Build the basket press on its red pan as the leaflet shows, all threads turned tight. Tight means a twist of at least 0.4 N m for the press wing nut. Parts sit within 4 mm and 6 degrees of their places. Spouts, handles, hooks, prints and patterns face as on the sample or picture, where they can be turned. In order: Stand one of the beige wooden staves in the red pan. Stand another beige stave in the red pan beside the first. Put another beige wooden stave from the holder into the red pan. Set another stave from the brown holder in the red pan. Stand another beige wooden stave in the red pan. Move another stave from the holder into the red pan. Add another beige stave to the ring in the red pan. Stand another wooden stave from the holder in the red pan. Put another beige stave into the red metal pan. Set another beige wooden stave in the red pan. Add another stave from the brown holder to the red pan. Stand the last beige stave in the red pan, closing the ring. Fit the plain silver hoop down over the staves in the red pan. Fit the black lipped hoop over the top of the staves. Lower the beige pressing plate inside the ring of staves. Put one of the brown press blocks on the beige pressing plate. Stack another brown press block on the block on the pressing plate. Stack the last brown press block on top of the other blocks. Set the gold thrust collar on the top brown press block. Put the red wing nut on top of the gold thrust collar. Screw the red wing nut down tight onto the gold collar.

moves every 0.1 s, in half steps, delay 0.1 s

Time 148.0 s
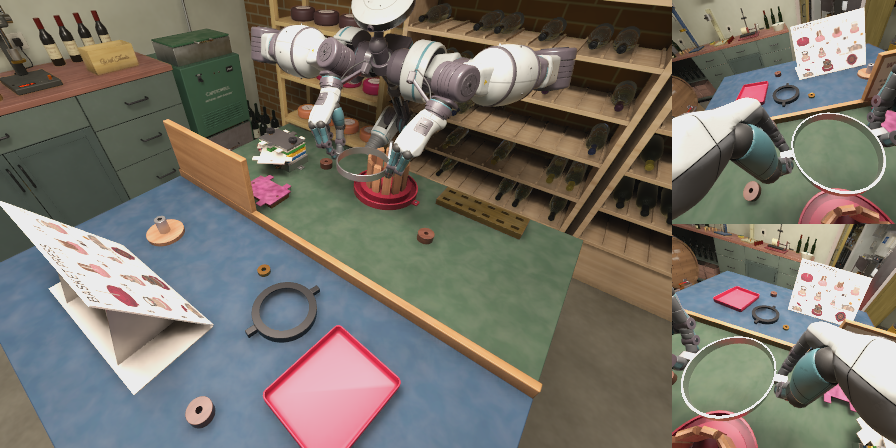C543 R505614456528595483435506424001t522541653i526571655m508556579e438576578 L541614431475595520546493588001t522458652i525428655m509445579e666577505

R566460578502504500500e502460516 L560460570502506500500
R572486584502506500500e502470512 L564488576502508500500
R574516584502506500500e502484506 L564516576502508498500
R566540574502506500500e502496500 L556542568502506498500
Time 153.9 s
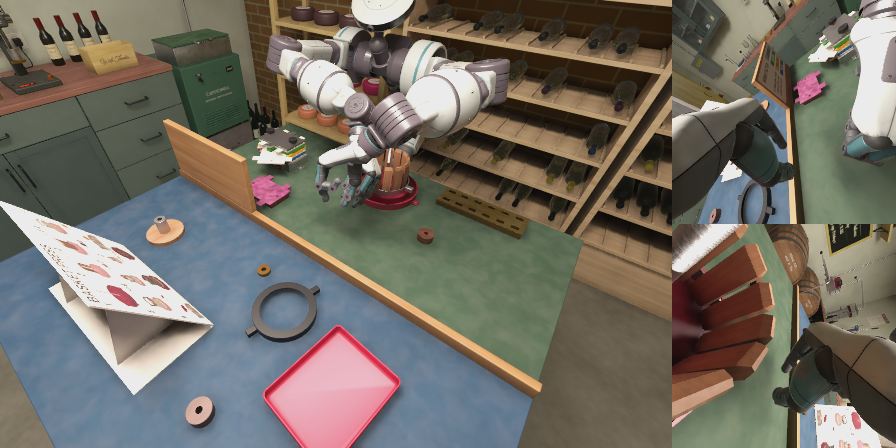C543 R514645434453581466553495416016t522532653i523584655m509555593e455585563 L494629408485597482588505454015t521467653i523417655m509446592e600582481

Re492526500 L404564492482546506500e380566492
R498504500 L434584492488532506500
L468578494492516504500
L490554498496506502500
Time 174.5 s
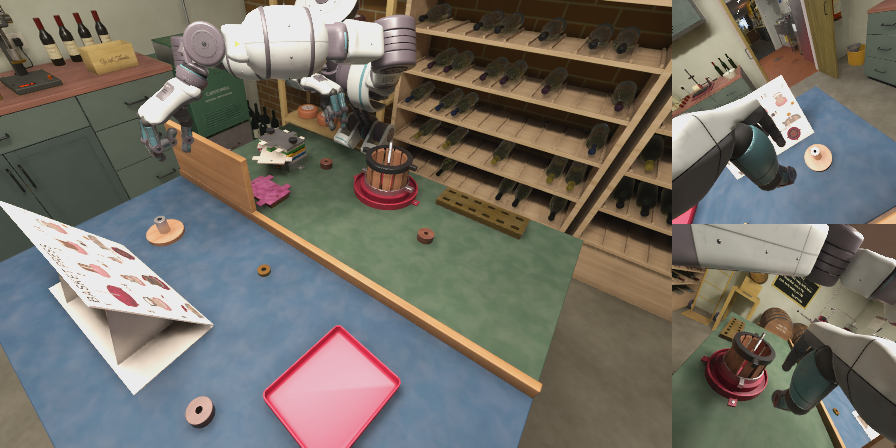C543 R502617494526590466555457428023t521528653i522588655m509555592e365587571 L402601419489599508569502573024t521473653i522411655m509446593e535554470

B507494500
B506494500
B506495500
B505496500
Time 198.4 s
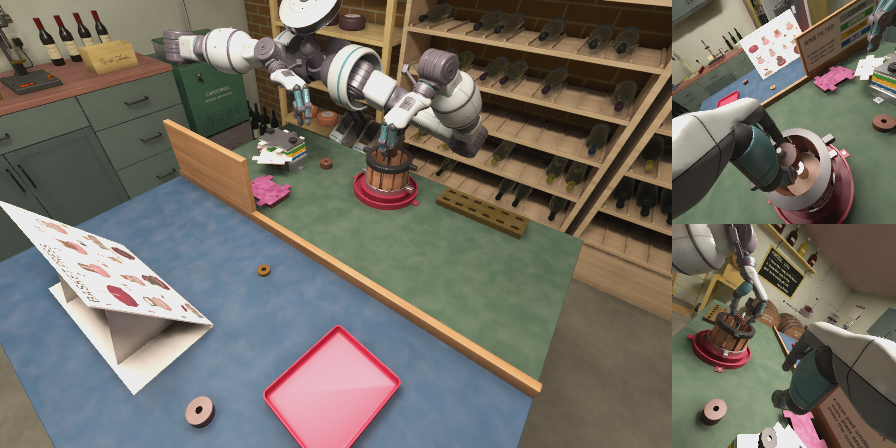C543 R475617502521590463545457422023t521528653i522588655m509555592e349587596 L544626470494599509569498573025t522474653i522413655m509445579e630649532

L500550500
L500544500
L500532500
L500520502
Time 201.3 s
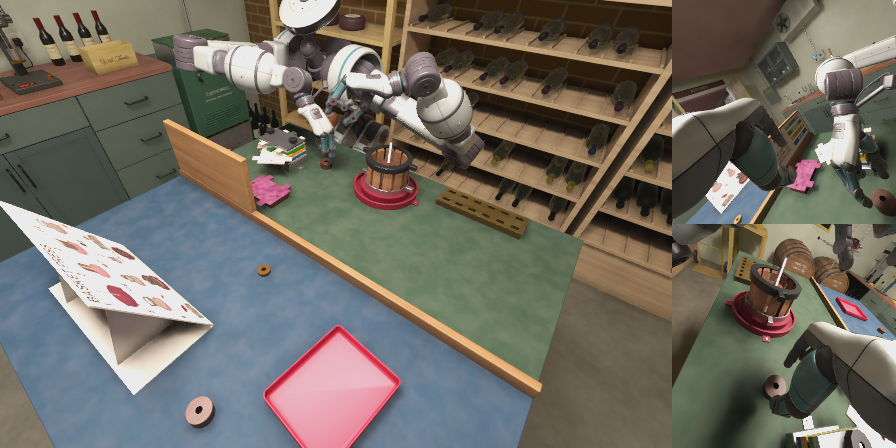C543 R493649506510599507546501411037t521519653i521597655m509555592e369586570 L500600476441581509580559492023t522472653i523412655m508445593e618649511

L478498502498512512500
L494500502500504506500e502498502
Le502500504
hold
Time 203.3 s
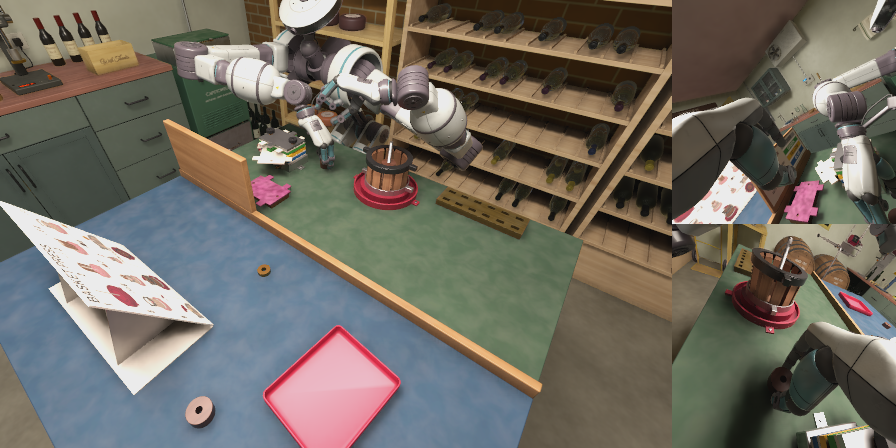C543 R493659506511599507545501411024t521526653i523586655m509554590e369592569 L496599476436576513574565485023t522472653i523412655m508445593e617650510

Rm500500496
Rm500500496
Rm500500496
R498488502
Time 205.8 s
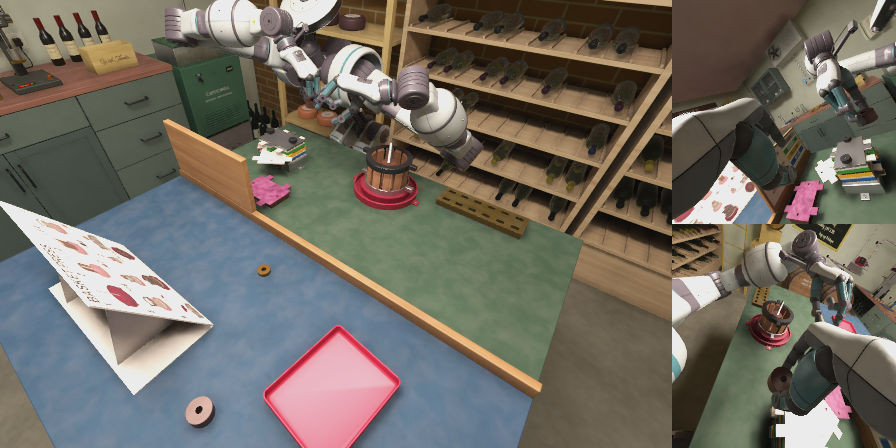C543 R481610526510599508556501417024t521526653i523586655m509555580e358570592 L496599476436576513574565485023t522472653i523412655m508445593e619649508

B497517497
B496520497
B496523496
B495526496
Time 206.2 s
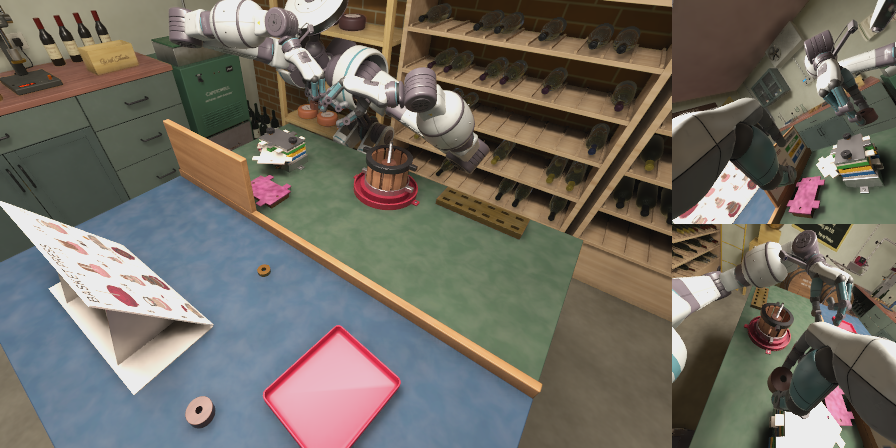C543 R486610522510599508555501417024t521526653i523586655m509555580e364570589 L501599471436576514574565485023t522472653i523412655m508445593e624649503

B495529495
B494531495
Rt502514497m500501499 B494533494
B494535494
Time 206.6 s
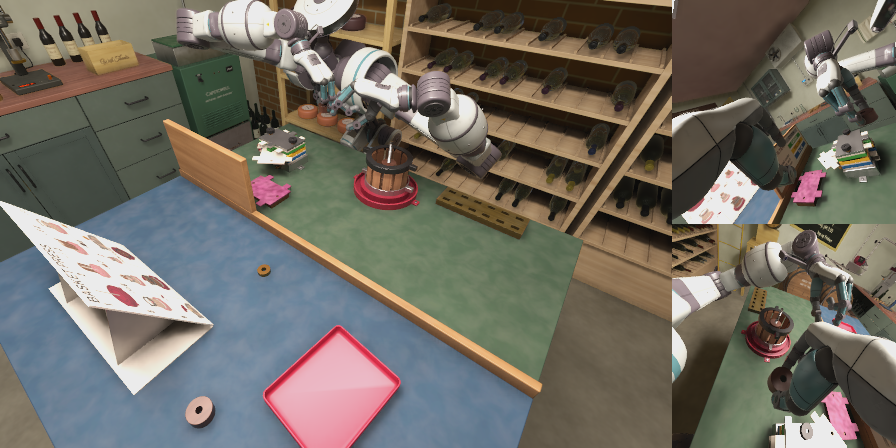C543 R495610515510599508554501416024t521526653i523586655m509555580e374570583 L509599464437576515574565483023t522472653i523412655m508445593e633649494

R500500500 B494537494
B493539494
B493540494
B493541493
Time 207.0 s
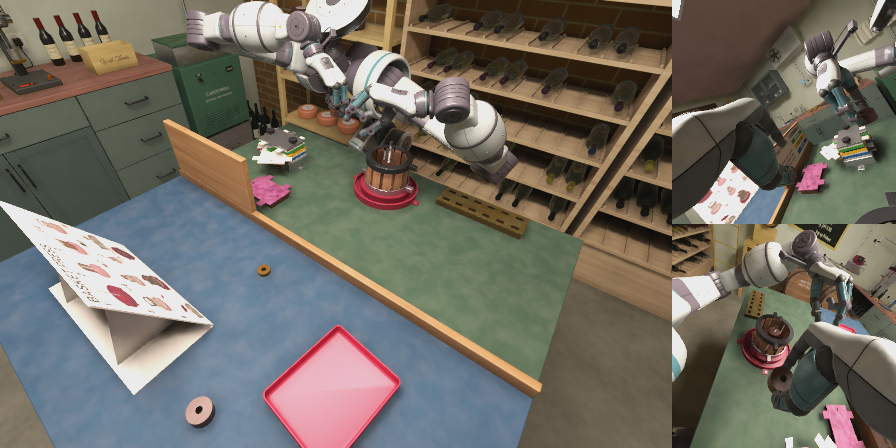C543 R506610506510599507552501415024t522526653i523586655m509556579e386570576 L519599455437576516574565482023t522472653i523412655m508445593e643649482

B493541493
B492541493
B493541493
B493541493
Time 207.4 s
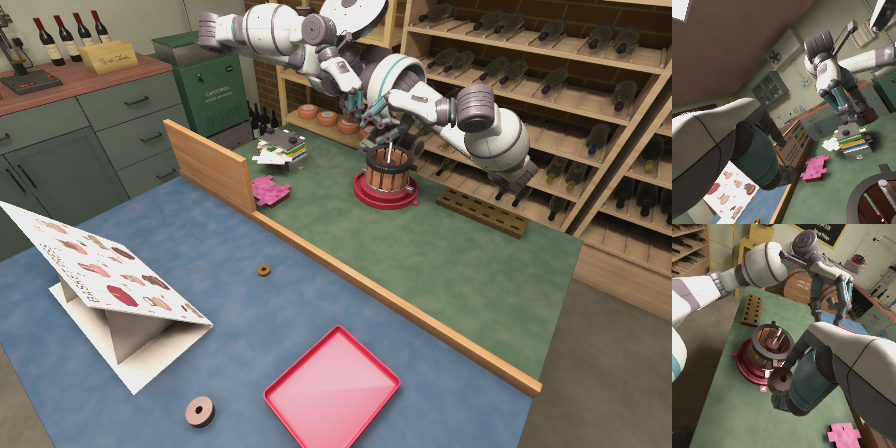C543 R517610496510599507551501414024t522526653i523586655m509556579e399570569 L530599445437576517573565481023t522472653i523412655m508445593e654649469

B493540493
B493539494
B493538494
B493536494
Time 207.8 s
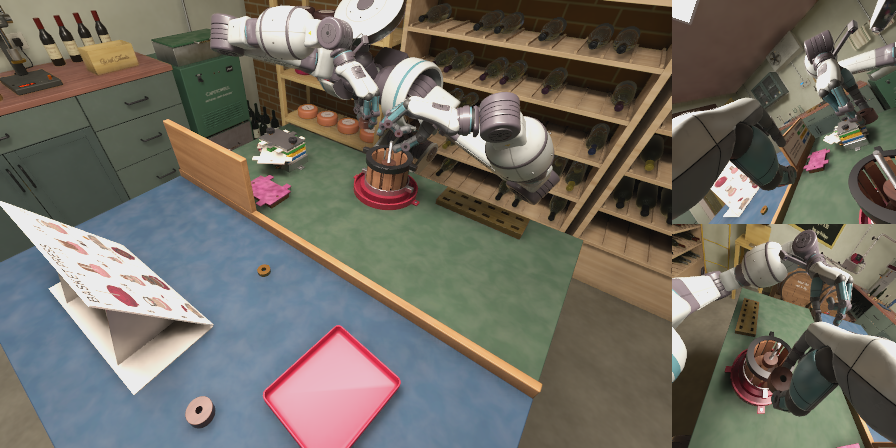C543 R528610486510599507549501413024t522526653i523586655m509556579e412570561 L540599435438576518573565479023t522472653i523412655m508445593e665649457

B494534494
B495532495
B495530495
B495528495
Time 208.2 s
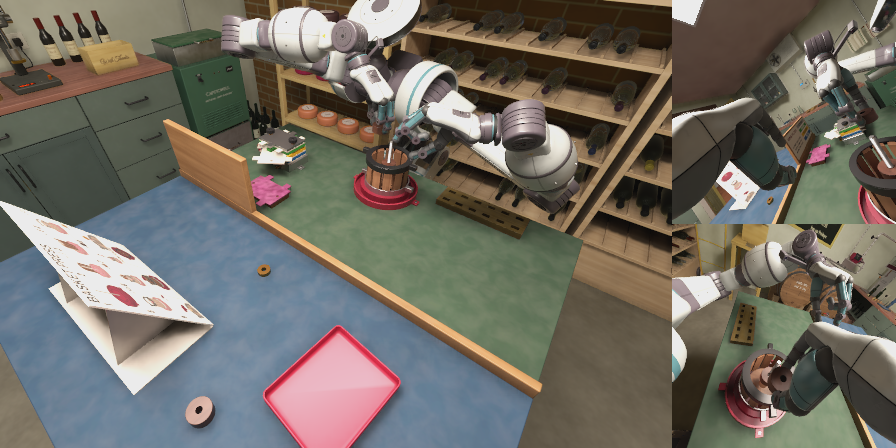C543 R538610477511599507548501412024t522526653i523586655m509556579e422570555 L548599426438576519573565478023t522472653i523412655m508445593e673649446

B495525496
B496522497
B497518497
B497515497
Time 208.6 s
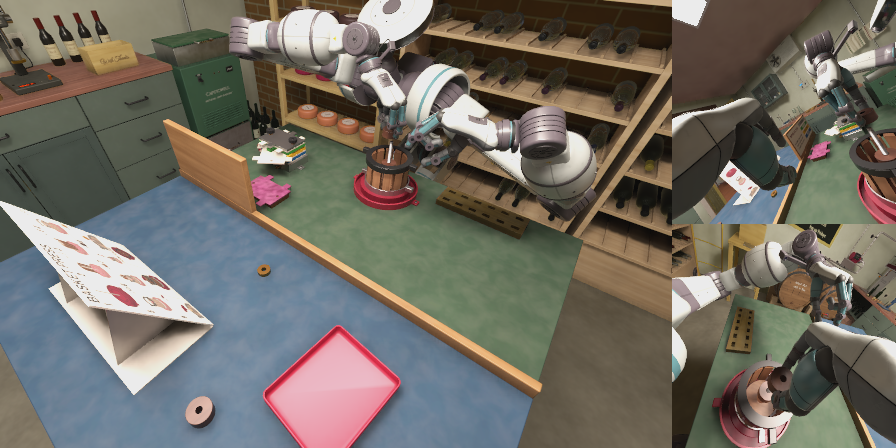C543 R544610471511599507547501412024t522526653i523586655m509556579e429570550 L554599419438576520572565477023t522472653i523412655m508445593e679649439

B498512498
B498508499
B499505499
hold
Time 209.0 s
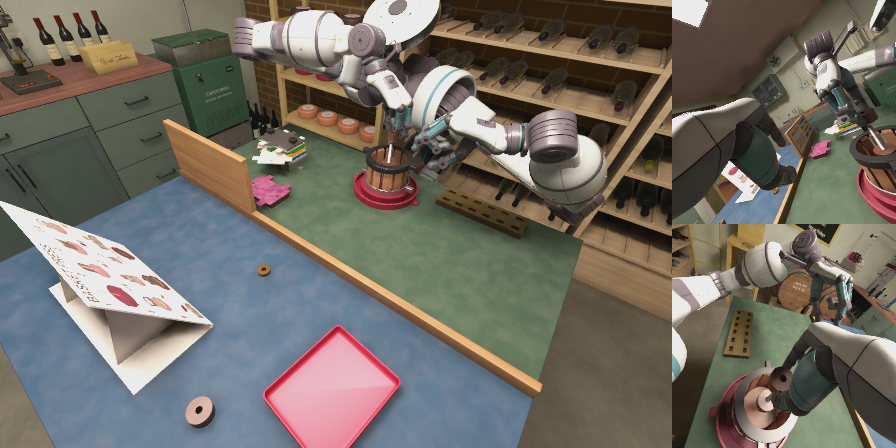C543 R547610468511599507546501411024t522526653i523586655m509556579e432570548 L557600417438576521572565477023t522472653i523412655m508445593e681649436

hold
hold
hold
hold
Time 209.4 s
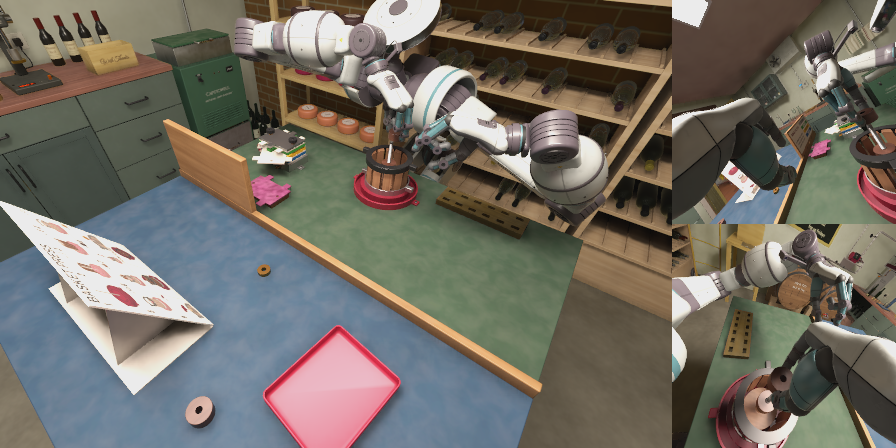C543 R547610468511599507546501411024t522526653i523586655m509556579e432570548 L556599417438576521572565477023t522472653i523412655m508445593e681649436

hold
R496500502
R492502504
R490502506
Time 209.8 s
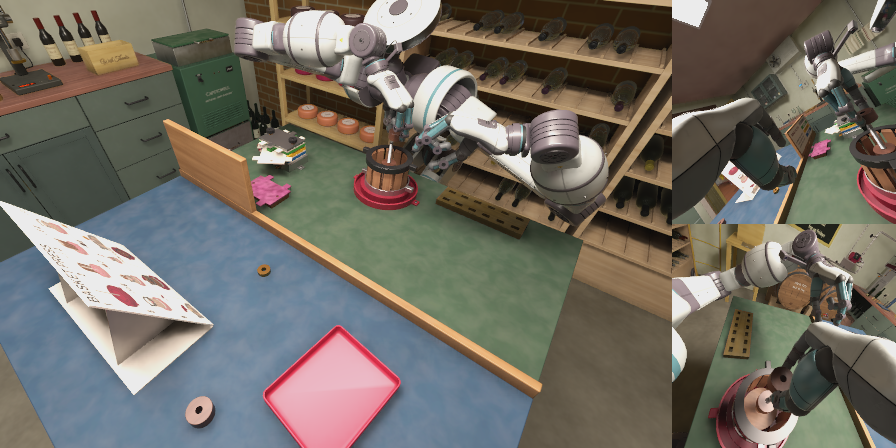C543 R547610468511599507546501411024t522526653i523586655m509556579e431571549 L557599416438576521572565477023t522472653i523412655m508445593e681649436

R490504506
R492504504
R494508502
R496510500
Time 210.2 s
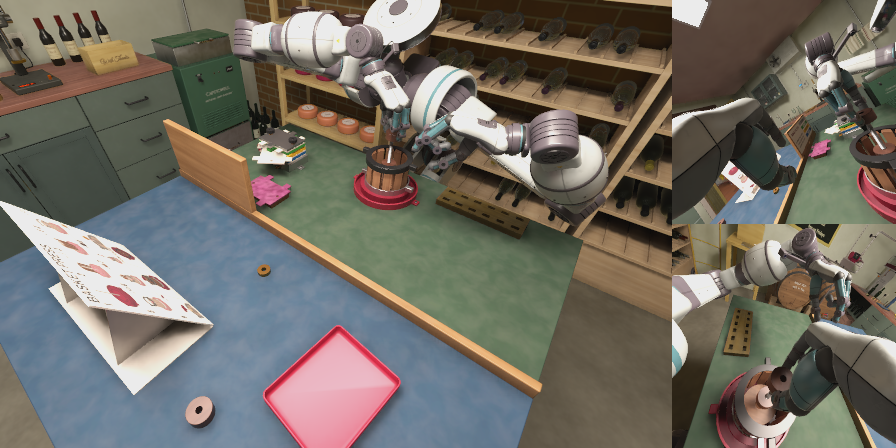C543 R545611469511599507546501411024t522526653i523586655m509556579e430572550 L557599417438576521572565477023t522472653i523412655m508445593e681649436

R498512500
R500512500
R500512500
R500512500
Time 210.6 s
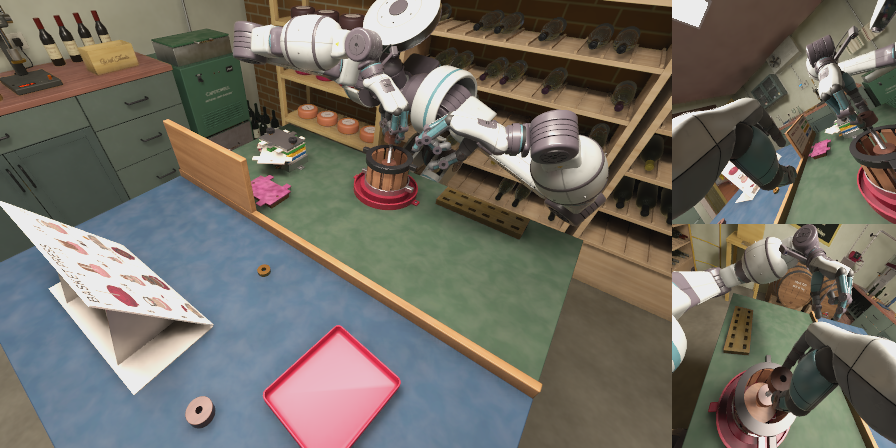C543 R544614469511599507546501411024t522526653i523586655m509556579e429573550 L557599417438576521572565477023t522472653i523412655m508445593e681649436

R500510500
hold
hold
R500502500
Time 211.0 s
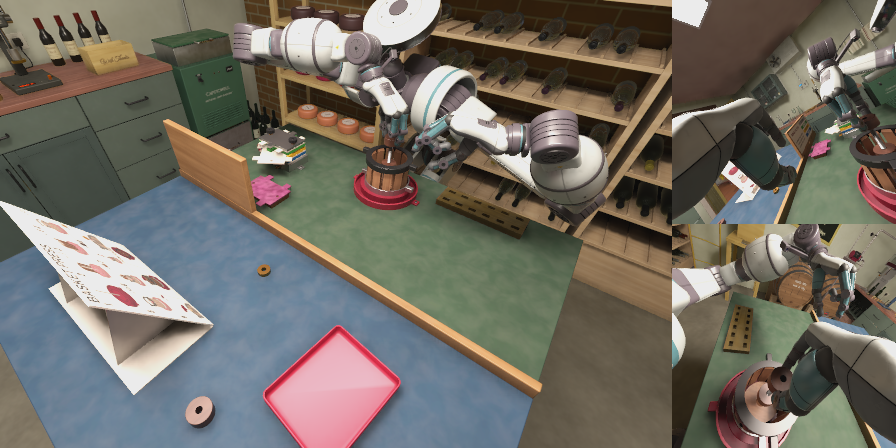C543 R544615469511599507546501411024t522526653i523586655m509556579e429574550 L557599417438576521572565477023t522472653i523412655m508445593e681649436

R500518500
R500538500
R500552500e494520498
R500554500e494520498
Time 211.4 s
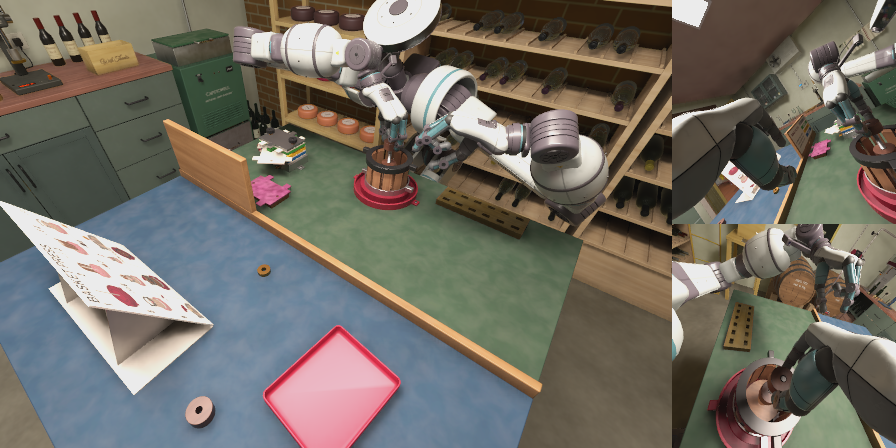C543 R545622469511599507546501411024t522526653i523586655m509556579e429577549 L557599417438576521572565477023t522472653i523412655m508445593e681650436

R500550500e494520498
R500544500
R500532500
R500522500
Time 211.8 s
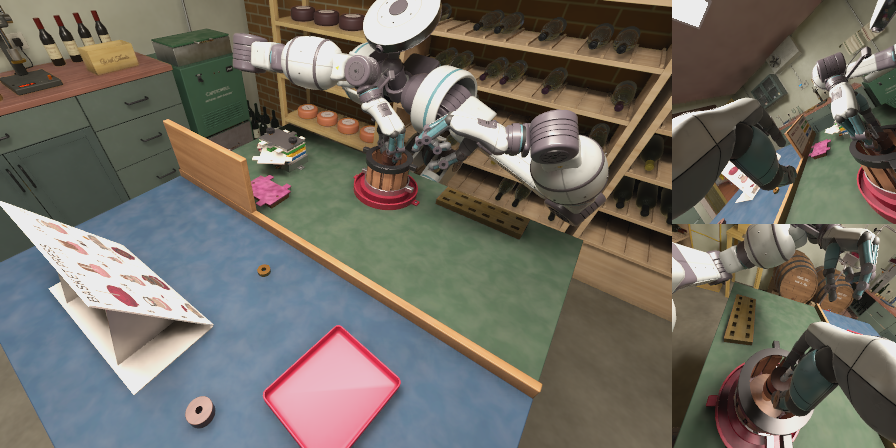C543 R544631469511599507546501411024t522526653i523586655m509556579e428581549 L557599417438576521572565477023t522472653i523412655m508445593e681649436

hold
hold
hold
hold
Rt501507499i501493499 L484506484502494498500t500504500i499497500
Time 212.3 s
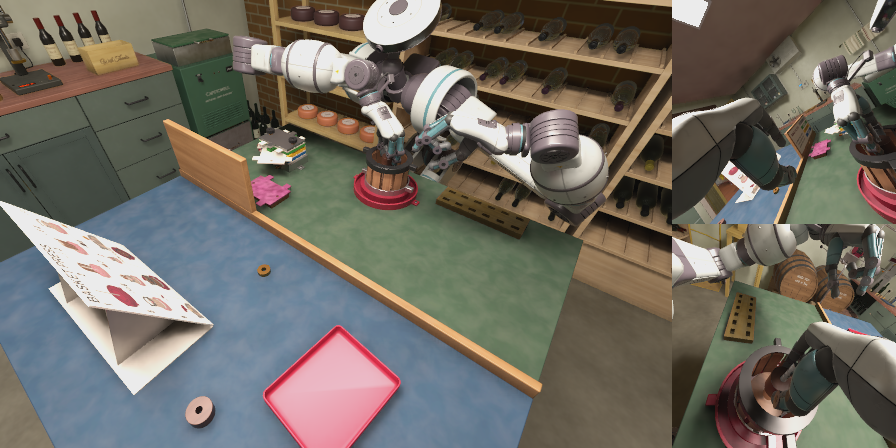C543 R545632469511599507546501411024t522526653i523586655m509556579e428582549 L557599417438576521572565477023t522472653i523412655m508445593e681649436

R500500500t499500500i500499500 L466514466504486496500t500507500i499493500
Rt500499500i500501500 L444524444508478492500t500509500i499491500
L430532428510472490500
Rt500499500i500501500 L418536416512466488500e492432468
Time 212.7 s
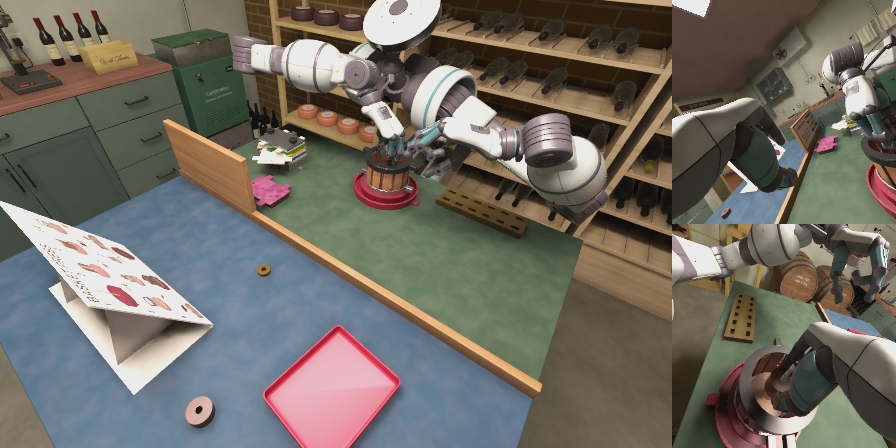C543 R545632469511599507546501411027t521525653i522588655m509556579e428582549 L548603408439578517577563488034t522479653i522404655m508445593e680643432

R500496498i500501500 L412538410512464488500e492422466
R500478500t500498500i499502500 L410538408512462488500
R492458500498500498500t500502500i499500500m500498514 L410538408510462488500
R460450496488496494500i500498500 L410538408510462490500
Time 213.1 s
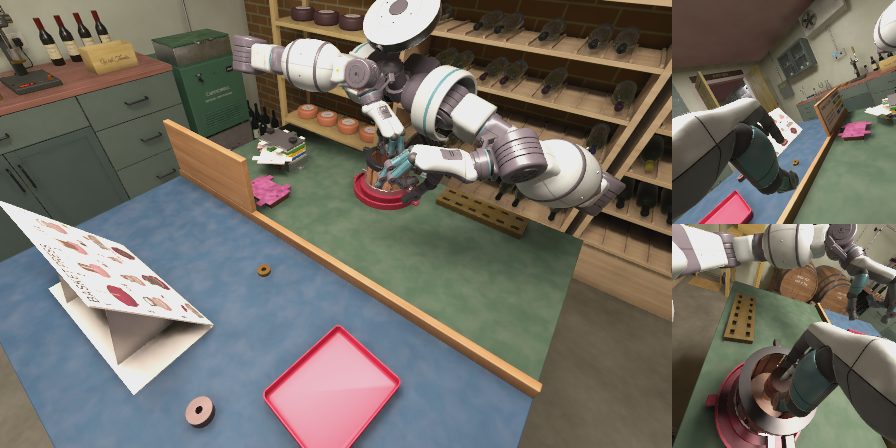C543 R545629469511599507546501411029t521523653i522589655m509556579e428580549 L531611390444582511583555513037t522481653i521402655m508445593e676626424

R422454492476492490500t500508500i501492499m500499509e456546586 L410538408510462490500
R386468490466490486500t500502500i500499500m499501504e442582622 L406538408512460490500
R368482492462488482500t500503500i500498500m500500501e444612638 L406536408512460492500
R360492502460486480500t500499500i500504500m500500502e454632650 L408538408512462494500
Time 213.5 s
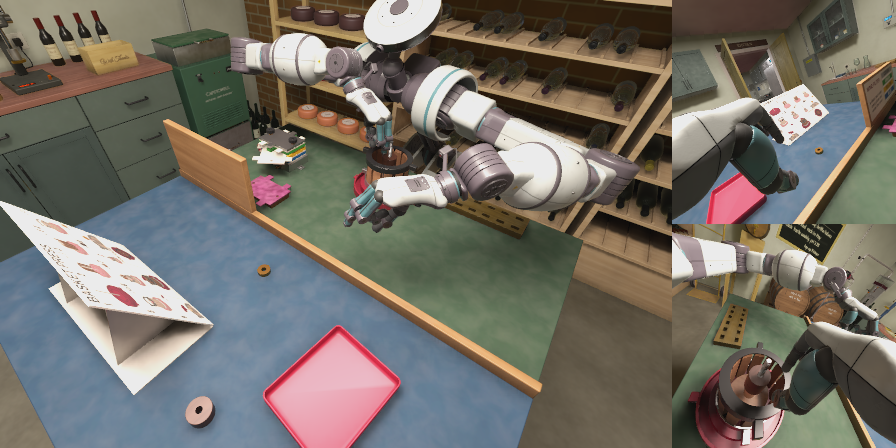C543 R528620467518598489550482416021t522529653i522586654m509554592e417595572 L512619370448585506580546539037t522481653i521402655m508445593e664607413

R362496514458486480500i500502500e472638652 L412538408512462494500
R374496530460486480500e488626650 L416534412512464494500
R386498542464488480500e504610636 L422532418512466496500
R396496548466488480500e516608620 L422532418512468498500
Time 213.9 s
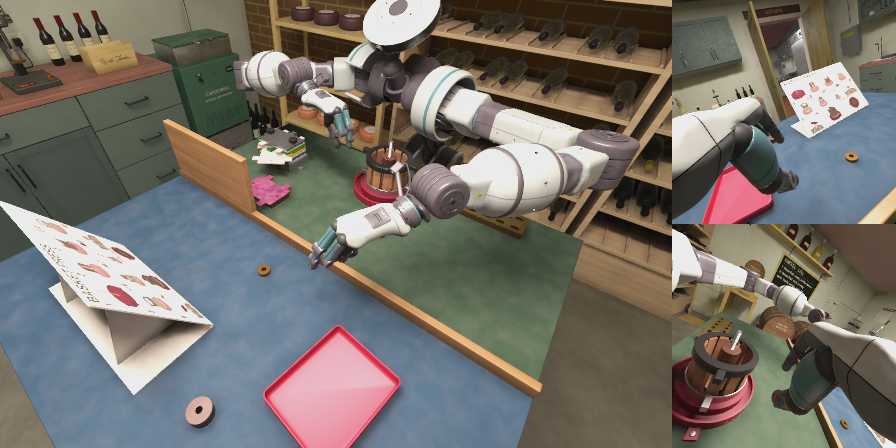C543 R502618470533588465554452431023t522528653i522588655m509554593e414620602 L495627352451587503570537562037t522481653i521402655m508445593e645591405

R400496550468488480500e526612602 L420534412514466498500e386450470
R414500546474490482500e528600578 L414536408514464498500e374458472
R434502534480492486500e524574552 L412540406516462498500e364468476
R462500520488494492500 L410538406516462500500
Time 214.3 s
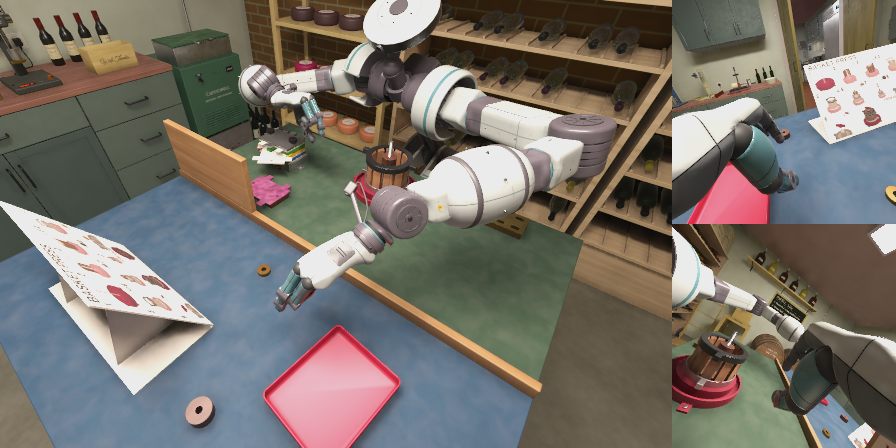C543 R483617479546574451551432446023t522528653i522588655m509554593e419639619 L478635335453588502554527580037t522481653i521402655m508445593e620582399

R484500508 L410536404516462502500
L412538404514462502500
L412540404514462502500
L414536410514464502500
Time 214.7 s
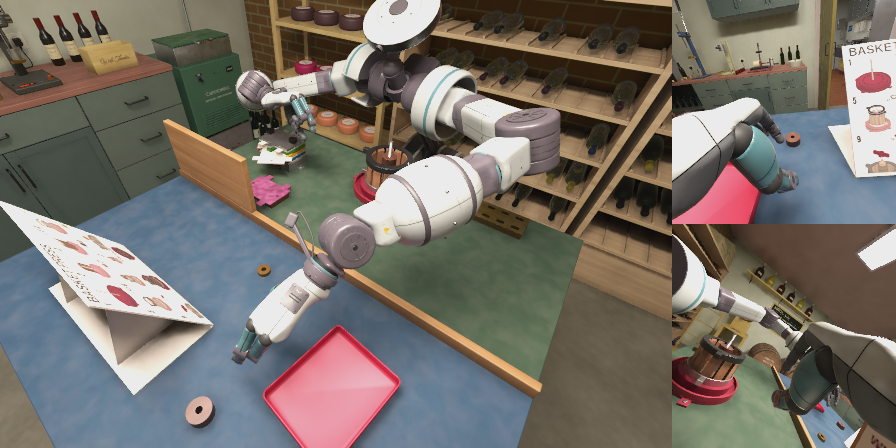C543 R480617480549571449550430450023t522528653i522588655m509554593e420641620 L460643315452588502532515594037t522481653i521402655m508445593e589582398

L420532420514466502500
L434526432510470502500
L450520448506476502500
L468512466504484502500
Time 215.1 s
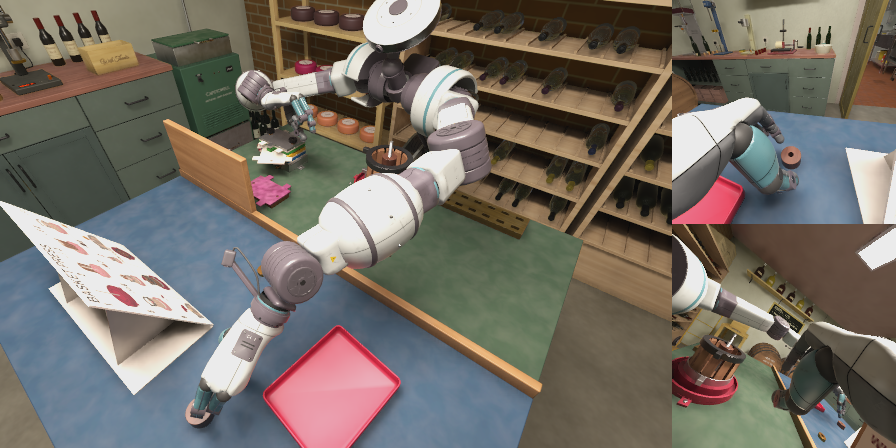C543 R480617480549571449550430450023t522528653i522588655m509554593e420641620 L445650300451587501511505599037t522481653i521402655m508445593e560593402

L484506482
hold
hold
hold
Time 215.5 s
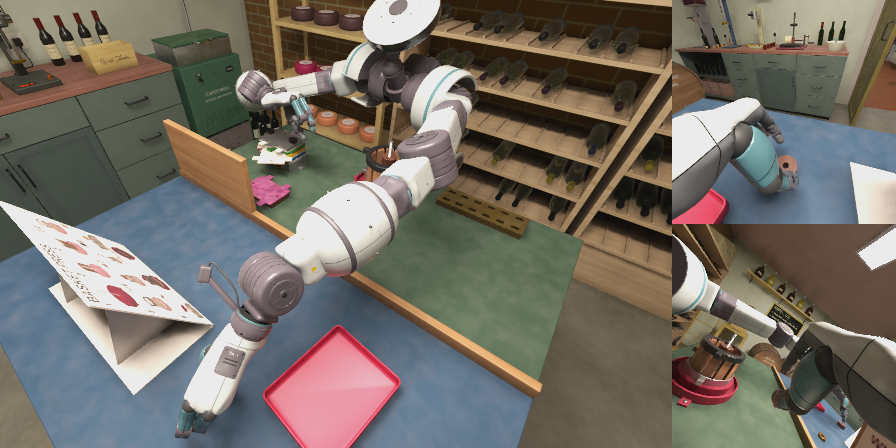C543 R480617480549571449550430450023t522528653i522588655m509554593e420641620 L442651296450587500507504600037t522481653i521402655m508445593e554596403

L500514500498498500500
R500500500 L498526500
L500536500
L500534500t500496500i500502500
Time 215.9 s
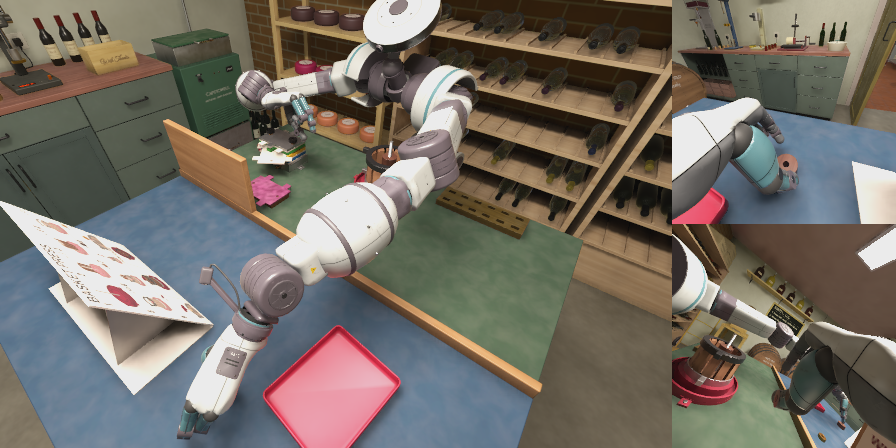C543 R480617480549571449550430450023t522528653i522588655m509554593e420641620 L442654296450587499506505600037t522481653i521402655m508445593e554598403

L500532500t500493500i500505500
L500524500
L500516500t500495500i500505500
Lt500496500i501505500
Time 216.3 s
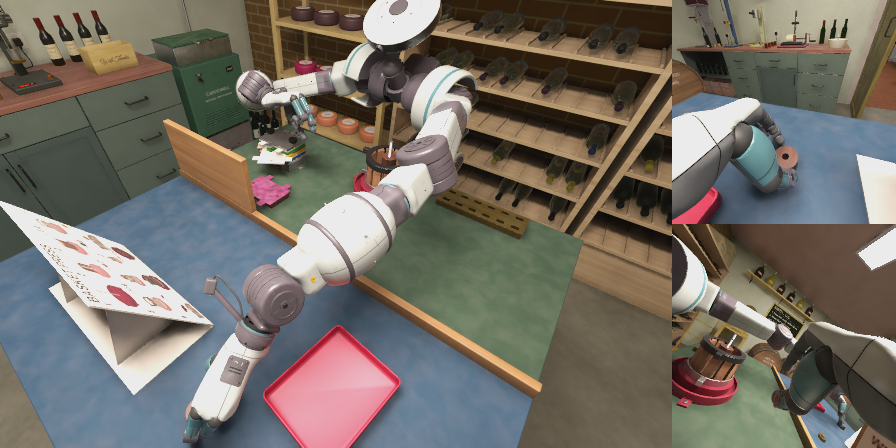C543 R480617480549571449550430450023t522528653i522588655m509554593e420641620 L442660296450587499506505600029t522475653i522406655m508445593e554600403

Li501505500
Lt500496500i501505500
Lt500498499i500503499
Lt501492499i501507499m500500497
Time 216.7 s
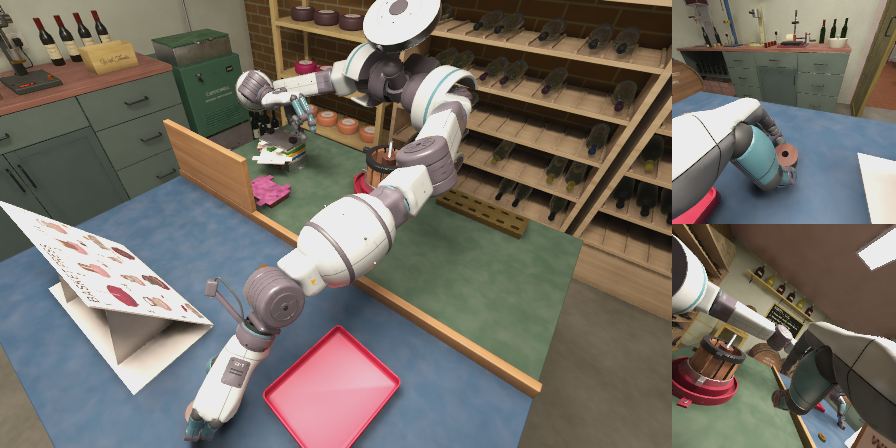C543 R480617480549571449550430450023t522528653i522588655m509554593e420641620 L442661296450587499506505600025t521473654i523410655m508445593e554600403

Lt501487497i501512497m500501496
Lt501486497i501513498
Lt501486497i501514497m500500496
L500498502m500500496
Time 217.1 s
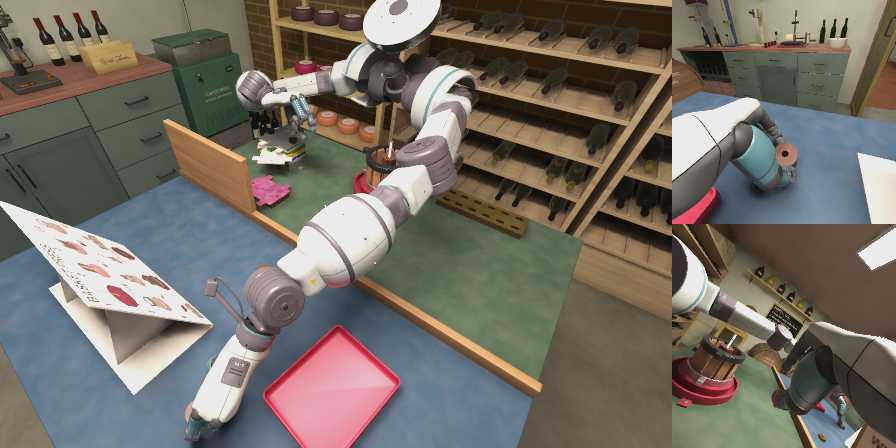C543 R480617480549571449550430450023t522528653i522588655m509554593e420641620 L442661296450587499506505600023t521471653i522411654m508446589e554600403

L504484508500502500500m500500496
L512468520500508500500i502514498m500500496
L532464546500518500500
L550468576500528500500m500500496
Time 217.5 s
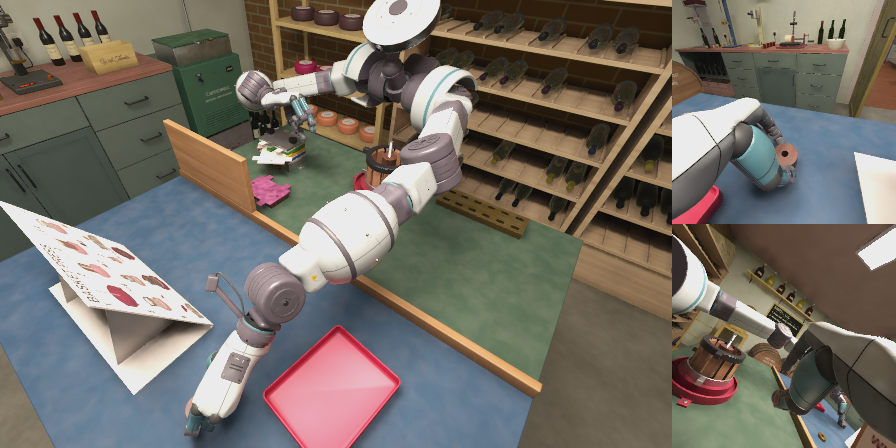C543 R480617480549571449550430450023t522528653i522588655m509554593e420641620 L443658298450587500508505600023t521471653i522411654m508446585e557597402

L562472596500534500500
L564472606502538500500m500500497
L566474608502540500500m500499498
L564474608502540500500e632504492
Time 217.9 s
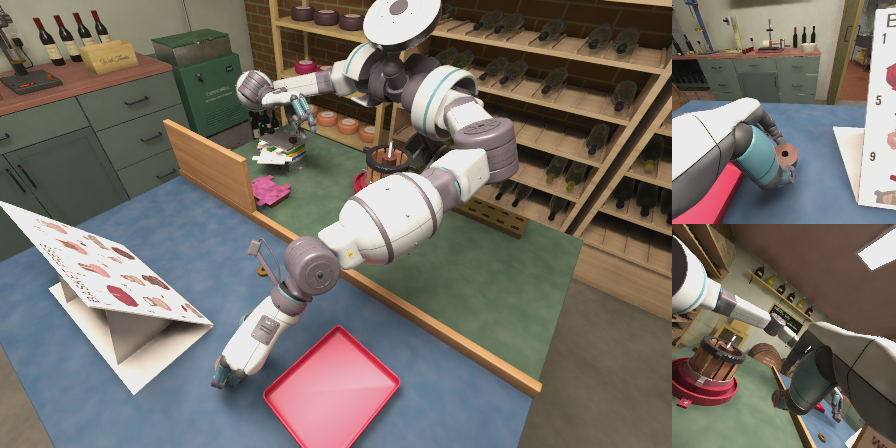C543 R480616480549571449550429450023t522528653i522588655m509554593e420641620 L454651317451587509529506596023t521471653i522411655m508446581e585586397

L564474610504540500500e620516496
L564472610504542498500e610520502
L566472610504542498500e604526506
L564470608502542500500
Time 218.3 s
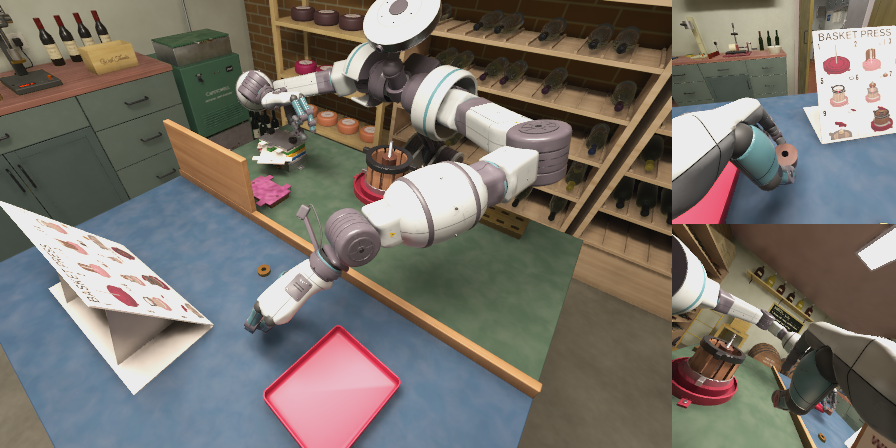C543 R480617480549571449550430450023t522528653i522588655m509554593e420642620 L469645342457587523556507582023t521471653i522411655m508445579e615588397

L564472608504540500500
L562472610504540500500
L562472610502540498500
L562472608502542498500
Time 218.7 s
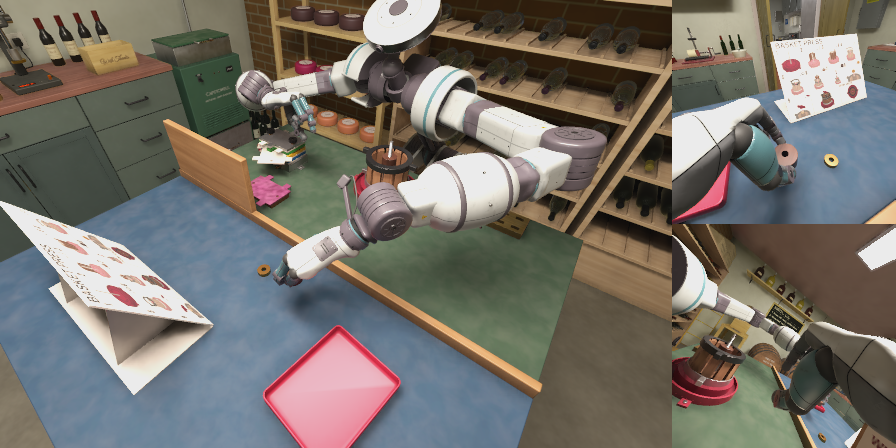C543 R480617480549571449550430450023t522528653i522588655m509554593e420642620 L482639365464587534576507564023t521471653i522411655m508445579e633593400

L562470608504542500500
L564472610504540500500
L564472610504540498500
L562472610502540498500
